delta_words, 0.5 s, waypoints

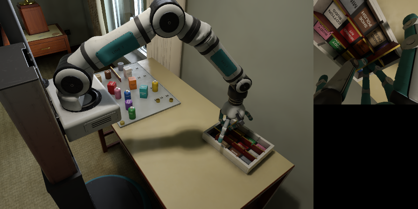R 345 719 696, 5 100 -2, -59 5 80, 4, tips 0 -5 146, 110 -36 130, 7 11 146, -7 11 146, -110 -36 130. Base. Camera 799, 0 64 77, 100 0 0

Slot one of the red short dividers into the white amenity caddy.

R left 3 down 7 away 1 close 4t500510494i502499498m496492495r504492495l499499499 B500500500
